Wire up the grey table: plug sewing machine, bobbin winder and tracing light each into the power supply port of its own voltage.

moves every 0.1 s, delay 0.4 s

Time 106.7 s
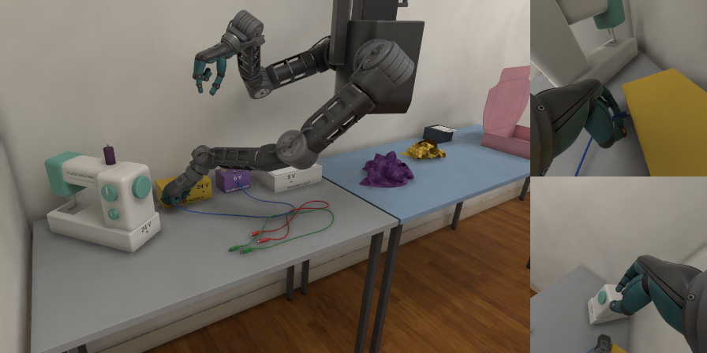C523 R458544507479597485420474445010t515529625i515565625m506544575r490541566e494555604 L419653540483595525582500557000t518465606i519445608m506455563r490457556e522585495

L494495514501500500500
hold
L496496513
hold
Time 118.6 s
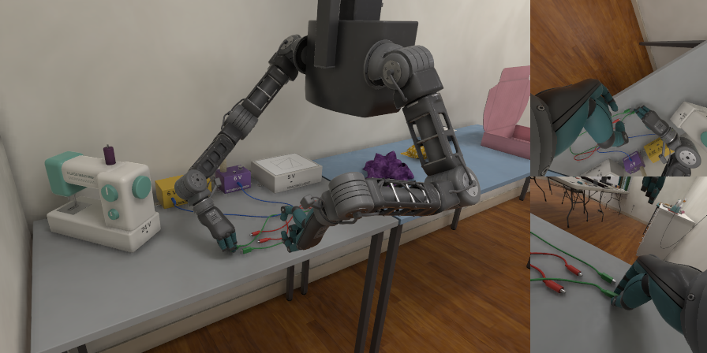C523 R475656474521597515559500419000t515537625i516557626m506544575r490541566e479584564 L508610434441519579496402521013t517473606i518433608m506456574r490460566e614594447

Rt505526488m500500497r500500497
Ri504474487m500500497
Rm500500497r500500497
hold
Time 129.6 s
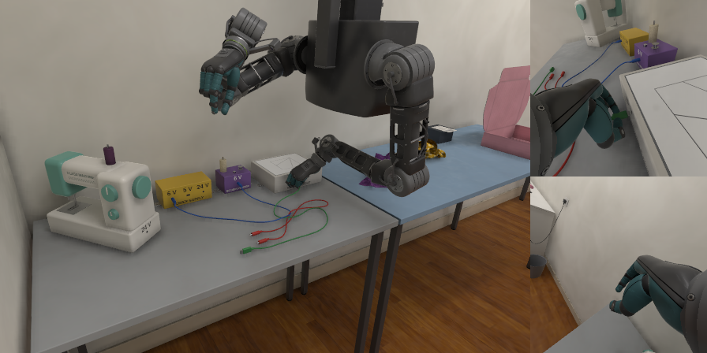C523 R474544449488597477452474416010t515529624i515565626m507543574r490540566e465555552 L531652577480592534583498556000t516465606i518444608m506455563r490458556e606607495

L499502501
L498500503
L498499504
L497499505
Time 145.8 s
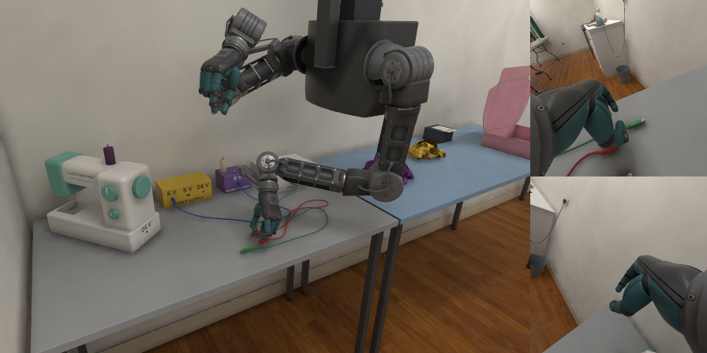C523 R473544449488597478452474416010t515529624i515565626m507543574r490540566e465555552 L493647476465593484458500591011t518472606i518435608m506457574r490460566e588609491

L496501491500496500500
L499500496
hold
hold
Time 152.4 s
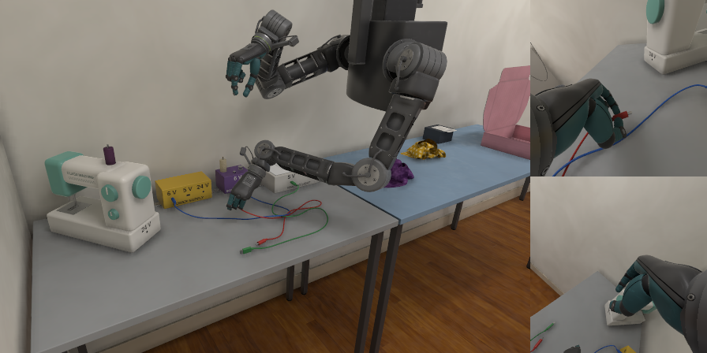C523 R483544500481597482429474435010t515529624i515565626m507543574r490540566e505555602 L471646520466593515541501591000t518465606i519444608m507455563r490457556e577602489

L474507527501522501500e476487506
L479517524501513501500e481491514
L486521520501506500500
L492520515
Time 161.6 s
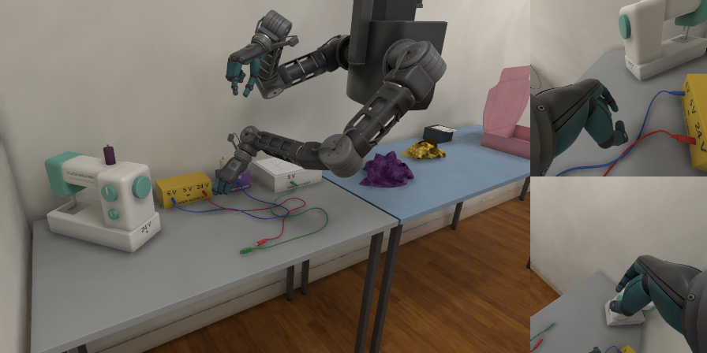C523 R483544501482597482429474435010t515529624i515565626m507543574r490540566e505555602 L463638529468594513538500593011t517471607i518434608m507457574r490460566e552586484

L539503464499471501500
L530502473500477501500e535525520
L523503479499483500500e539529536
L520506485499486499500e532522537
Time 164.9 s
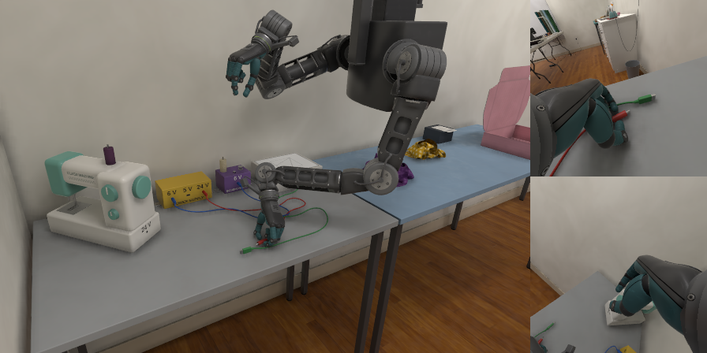C523 R483544501481597482429474435010t515529624i515565626m507543574r490540566e505555602 L497660486468593480448500586011t517471607i518434608m507457574r490460566e586606495

Li500505500
Li501505500
Lt500499500i501505500
Lt500498500i501506500
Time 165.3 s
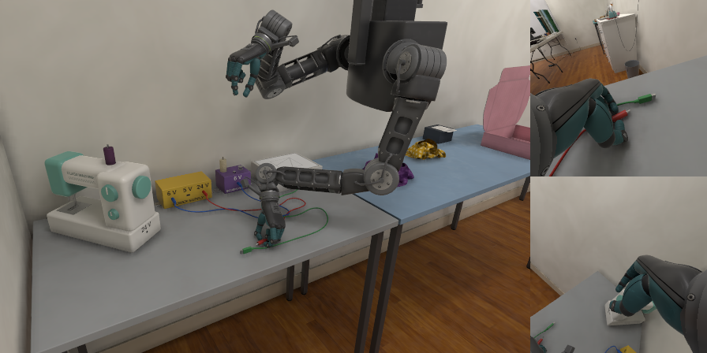C523 R483544501481597482429474435010t515529624i515565626m507543574r490540566e505555602 L497660486468593480448500586007t517469607i518437608m507457574r490460566e587606495

Lt500500499i500503499
Lt501493496i501508495m500500498r500500498
Lt502487493i503513492m500500497r500500497
Lt502486493i503514492m500500497
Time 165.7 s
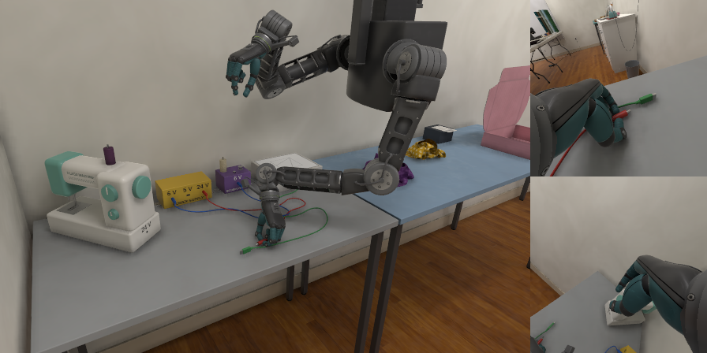C523 R483544501482597482429474435010t515529624i515565626m507543574r490540566e505555602 L497660486468593480448500586002t517466607i519442609m507457574r490460566e587606495

Lm500500497r500500497
Lt502486493m500500497r500500497
Lm500500497
Lm500500497r500500497
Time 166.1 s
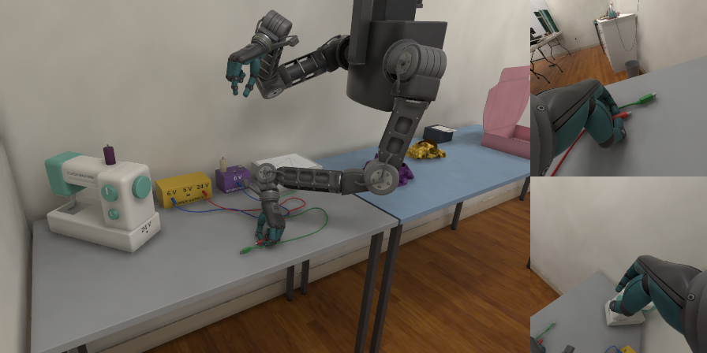C523 R483544501481597482429474435010t515529624i515565626m507543574r490540566e505555602 L497660486468593480448500586000t517465606i519444608m507456571r490460564e587606495

hold
L500498501t502486492i503514491m500500497r500499497
L499488501
L497477502500502500500
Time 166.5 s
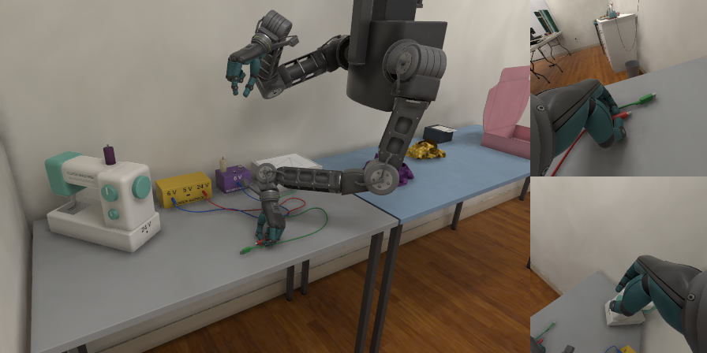C523 R483544501481597482429474435010t515529624i515565626m507543574r490540566e505555602 L497660486468593480448500586000t517465606i519445608m507456568r490460560e587606495

L488472512500511500500m500499498r500499499e497498493
L478475526500521500500e493497492
L471483535501527500500e490497493
L469489537501530500500r499499499e489497495
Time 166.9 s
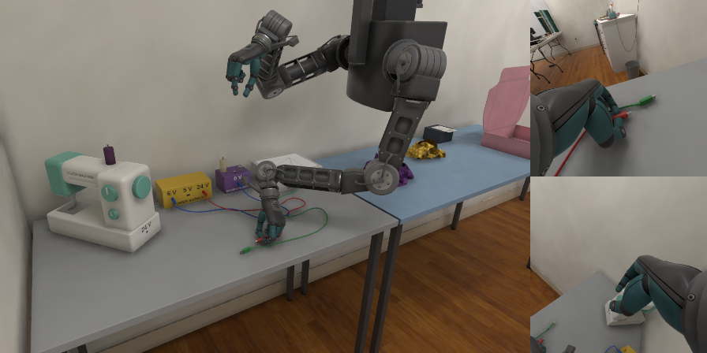C523 R483544501482597482429474435010t515529624i515565626m507543574r490540566e505555602 L497658486468593480448500586000t517465606i519445608m507456565r490459557e587606495

L469492537500531500500e489496495
L469492538500531500500e487495495
L469493537501530500500e486494495
L470493535501529500500e485494495
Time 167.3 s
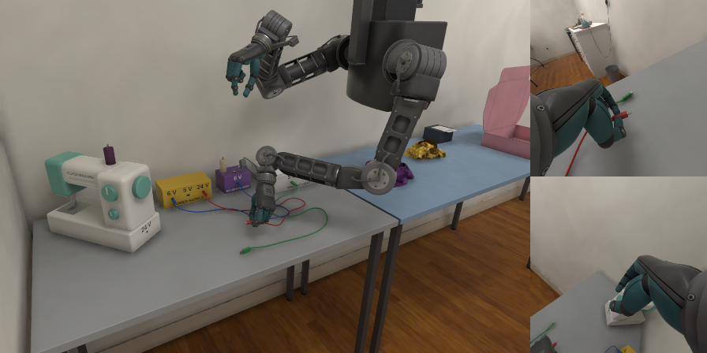C523 R483544501481597482429474435010t515529624i515565626m507543574r490540566e505555602 L490648496464593490472500596000t517465606i519444608m507455563r490458556e584605492

L474494530501526500500
L478494526501522501500
L483496519501516501500
L488497514500511500500
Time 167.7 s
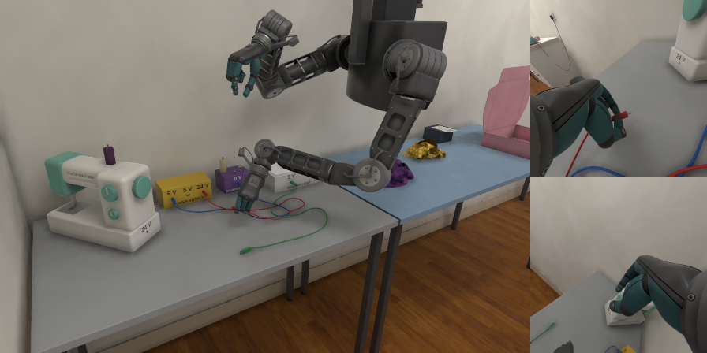C523 R483544501481597482429474435010t515529624i515565626m507543574r490540566e505555602 L475645514464593508521500598000t517465606i519444608m507455563r489457556e579603491

L493498507500506500500
hold
hold
hold
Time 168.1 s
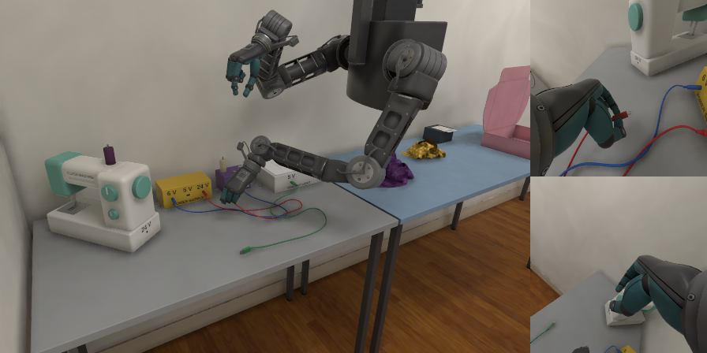C523 R483544501481597482429474435010t515529624i515565626m507543574r490540566e505555602 L467643525467593518547500588000t517465606i519444608m507455563r489457556e573601490

hold
hold
B503501501
B513504506
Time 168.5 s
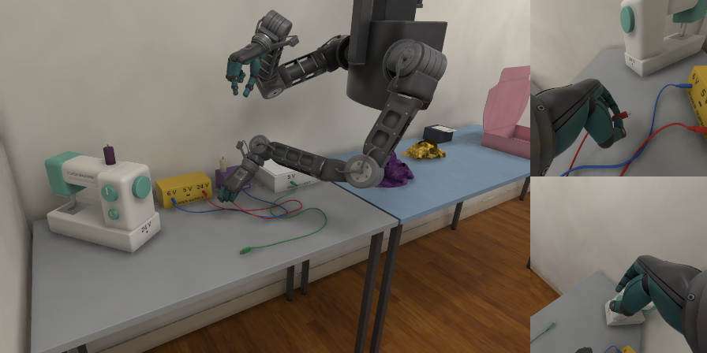C523 R483544501481597482429474435010t515529624i515565626m507543574r490540566e505555602 L466642526468593519550500586000t517465606i519444608m507455563r489457556e572601490

B527508512
B541512519
B551514523
B558515526
B560515527
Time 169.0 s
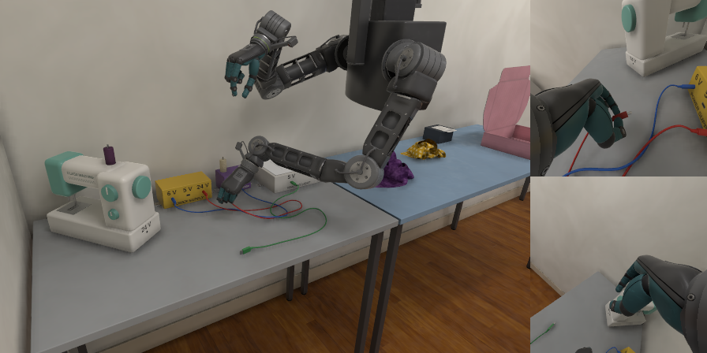C523 R481545498482597482430475434010t515529624i515565626m507543574r490540566e503555600 L465643523468593519549499587000t517465606i519444608m507455563r489457556e571601489

L500500500 B559514527
B553511525
B544508520
B532506514
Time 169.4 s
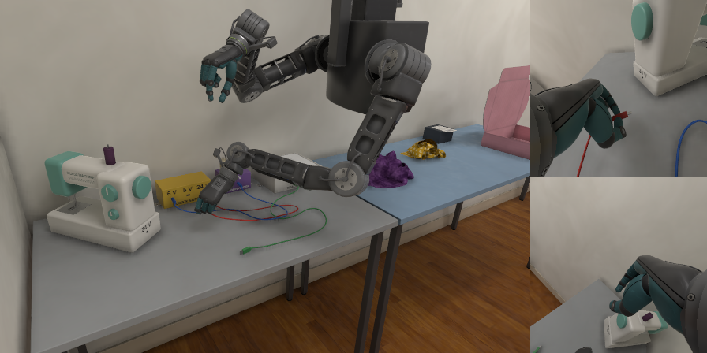C523 R466544479483597481434474429010t515529624i515565626m507543574r490540566e483555584 L447642503466593516543500590000t517465606i519444608m507455563r489457556e558601477

B518503508
hold
hold
hold
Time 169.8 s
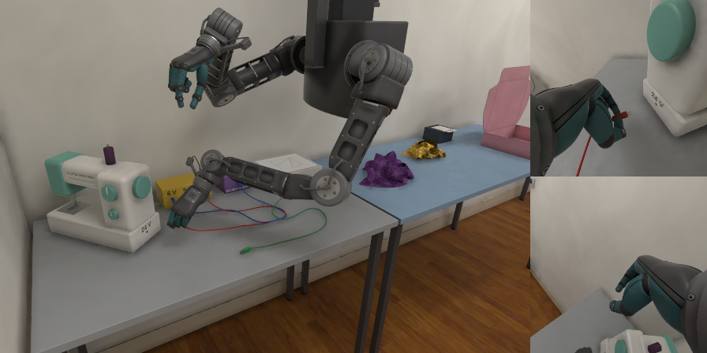C523 R452544461484597480439474425010t515529624i515565626m507543574r490540566e461555566 L432642483465593514537500593000t517465606i519444608m507455563r489457556e543601464

hold
hold
hold
hold
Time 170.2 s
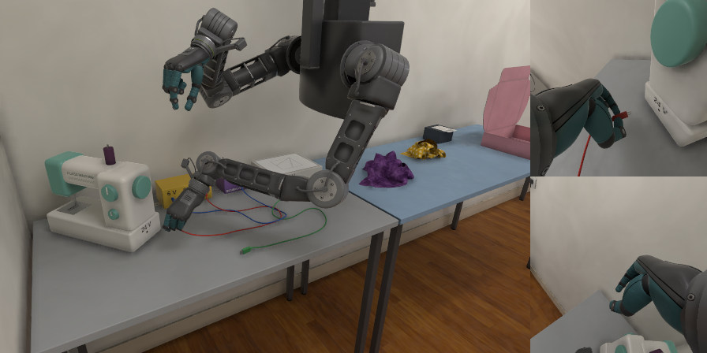C523 R451544459485597480440475424010t515529624i515565626m507543574r490540566e457555562 L431642481465593514536500593000t517465606i519444608m507455563r489457556e540601462

hold
L496507501
L492514502
L489519504
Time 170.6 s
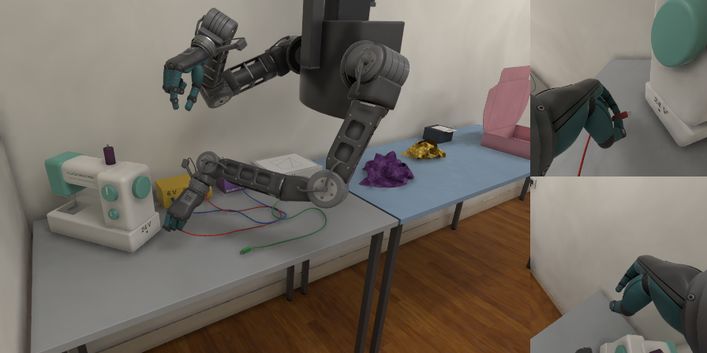C523 R451544459484597480440474424010t515529624i515565626m507543574r490540566e457555562 L430642481465593514536500593000t517465606i519444608m507455563r489457556e541601462

L489519504
L490517503
L493512502
L496507501
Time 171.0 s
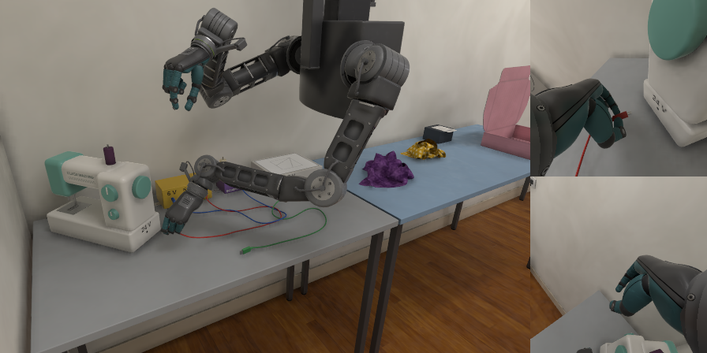C523 R451544459484597480440474424010t515529624i515565626m507543574r490540566e457555562 L428646482465593514536500593000t517465606i519444608m507455563r489457556e539600463

hold
hold
hold
hold
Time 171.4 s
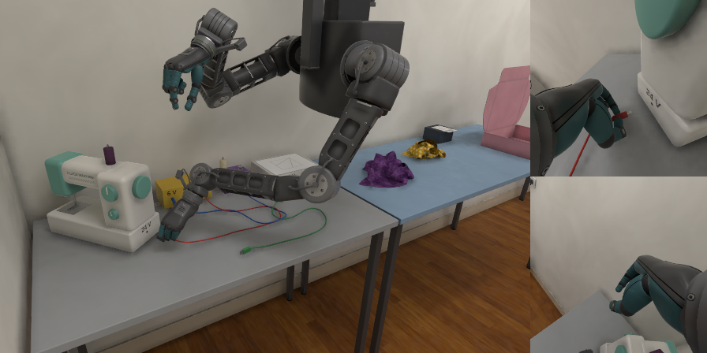C523 R450544459484597480440474424010t515529624i515565626m507543574r490540566e457555562 L424652483465593514536500593000t517465606i519444608m507455563r489457556e536599466

hold
L501500499
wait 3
L494500502500499499500
L489500503499499499500
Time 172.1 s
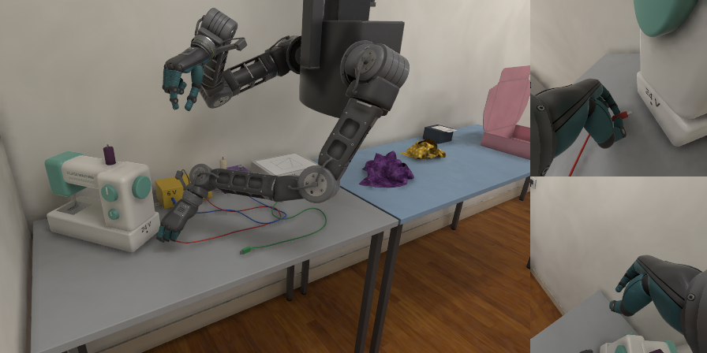C523 R451544459484597480440474424010t515529624i515565626m507543574r490540566e457555562 L424653483465593514536500593000t517465606i519444608m507455563r489457556e535599467

L483498505499499498500
L482499506499498497500e475486507
L483499505499498497500e474484505
L486499503499499498500e479486504
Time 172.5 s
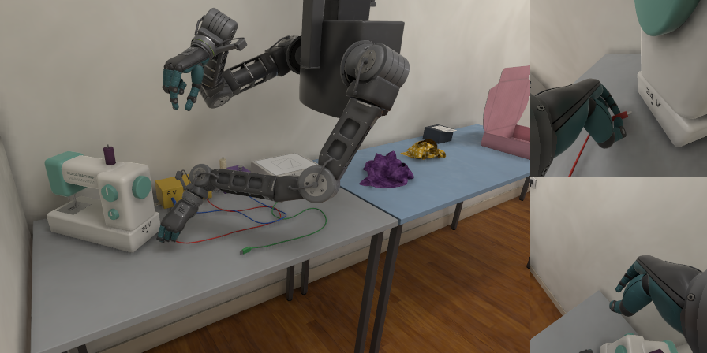C523 R451544459485597480440474424010t515529624i515565626m507543574r490540566e457555562 L424653483466593514536500593000t517465606i519444608m507455563r489457556e535599467

L491499503e486491502
L494499502e490494500
L496500502e492495499
L495499502e493494499
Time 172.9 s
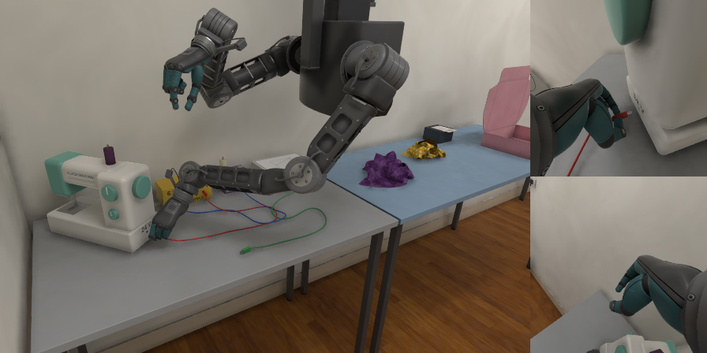C523 R450544459484597480440474424010t515529624i515565626m507543574r490540566e457555562 L417653485468594511534500594000t517465606i519444608m507455563r489457556e525594471

L496499502e493495498
L495498502e493495499
Le495496500
L496498501
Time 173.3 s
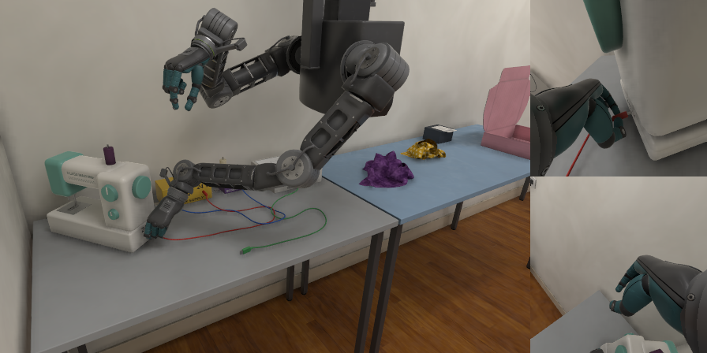C523 R451544459484597480440474424010t515529624i515565626m507543574r490540566e457555562 L414652486469595511533500594000t517465606i519444608m507455563r489457556e521591471

L496498501
hold
L496498502500499500500t503484491i503516489
L494497503t504479487i504520485
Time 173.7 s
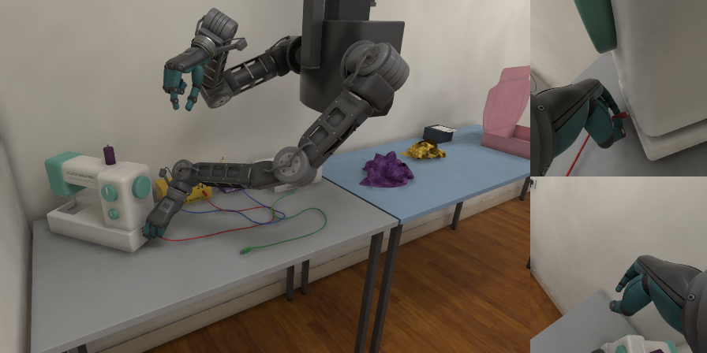C523 R451544459485597480440474424010t515529624i515565626m507543574r490540566e457555562 L413653486470595511533500594000t516465606i519444608m507455563r489457556e519589470

L492497504500499500500e491494503
L491496506500498501500i504521484e489491503
L490495507500498501500t505479487e489490505
L488494508501498501500e488490508
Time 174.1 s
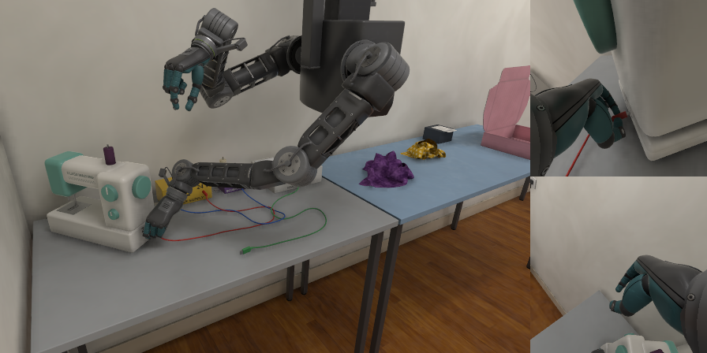C523 R451544458485597480440474424010t515529624i515565626m507543574r490540566e457555562 L413653486470595511533500594000t516465606i519444608m507455563r489457556e519589470

L487495508501498501500e488490508
L489495507
hold
hold
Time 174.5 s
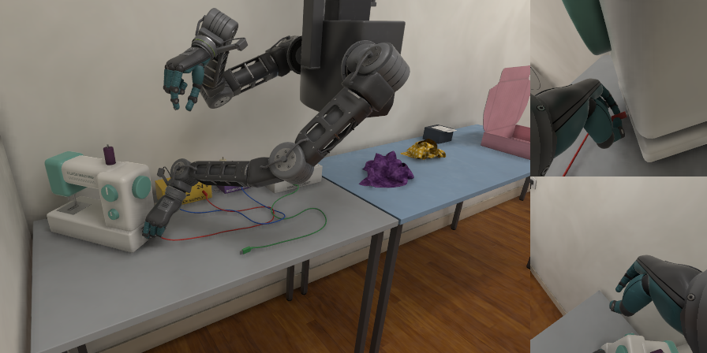C523 R451544458485597480440474424010t515529624i515565626m507543574r490540566e457555562 L413652487470595509530501595000t515464606i519444608m507455563r489457556e516586471

L493496504501502501500
L496497502500504501500e501500492
L498498500500504501500e501499488
L500499499500504500500e501499488
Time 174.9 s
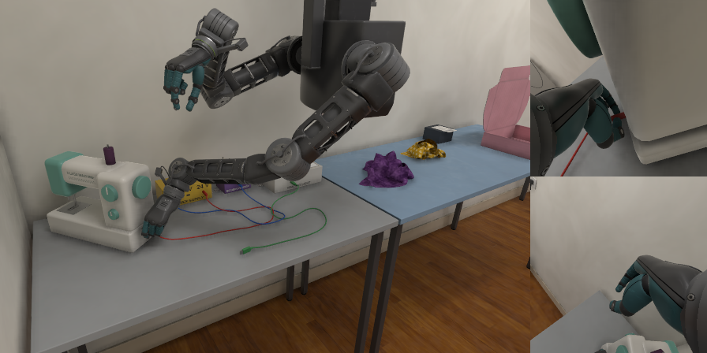C523 R451544458485597480440474424010t515529624i515565626m507543574r490540566e457555562 L412652487469595509527500596000t515464606i519444608m507455563r489457556e514584472

L501499498
L501500498500502500500t504478486i504520485
L501500498
hold
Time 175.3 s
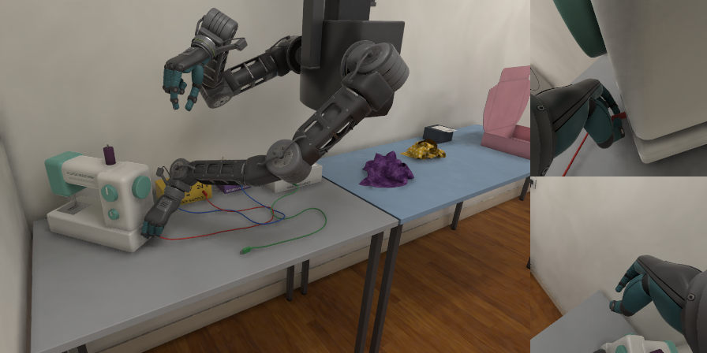C523 R451544459485597480440474424010t515529624i515565626m507543574r490540566e457555562 L412652487469595510531500595000t516464606i519444608m507455563r489457556e515585469

hold
Lt502488493i502511493
Lt501500500i500501500
Lt500502500i500498500
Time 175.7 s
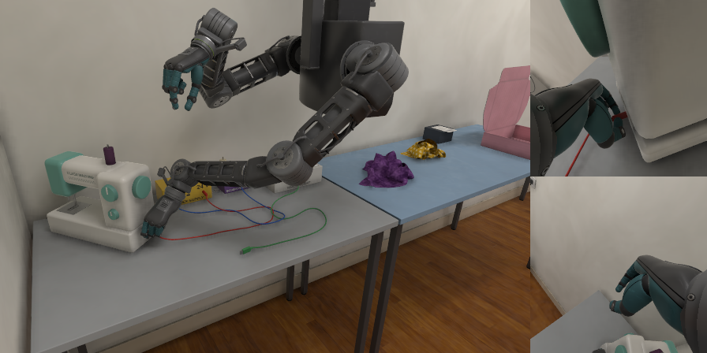C523 R450544459484597480440474424010t515529624i515565626m507543574r490540566e457555562 L412652487469595511534500594000t517464606i519445608m507455563r489457556e515585466

Lt500505501i500496500
L501501499t500506501i499492499m500501503r500501502
Lt500506501m500501506r501502506
Lt500502499i499496499r501503507
Lt501498499m499500506r501502506
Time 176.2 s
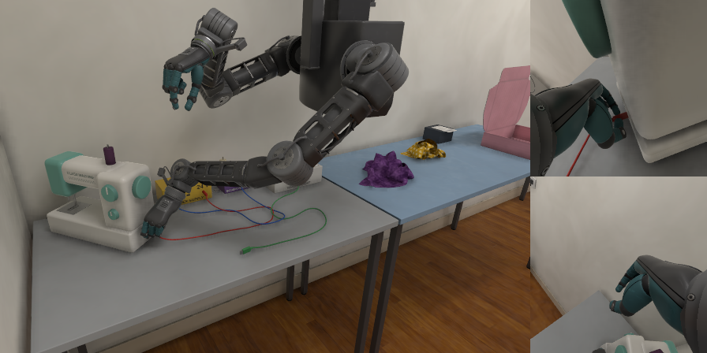C523 R451544459484597480440474424010t515529624i515565626m507543574r490540566e457555562 L412652487469595511534500594001t517466607i519444609m507455563r489457556e515585466

L503494499501500500500t500502499i499496500m499500506r500500505
L508484497502499500500
L517475491506497498500
L529468485514495496500
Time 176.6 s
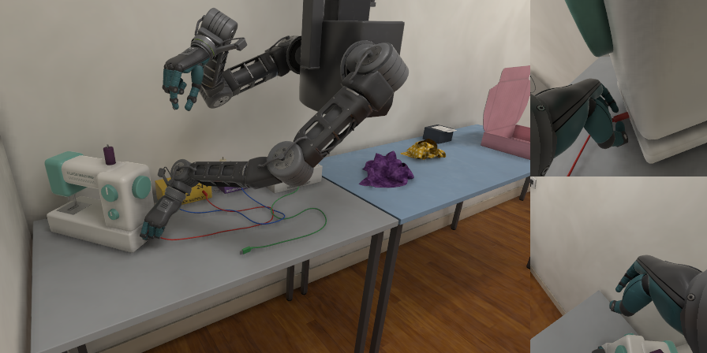C523 R451544459484597480440474424010t515529624i515565626m507543574r490540566e457555562 L412652486469595511534500594011t517472607i518436608m507456568r490460562e516585466

L539467476520493495500e535508455
L546470467522491495500e541507454
R502506501500498499500 L547476462523491495500e546505457
R505516504501494498500 L547480460524491495500e550504461
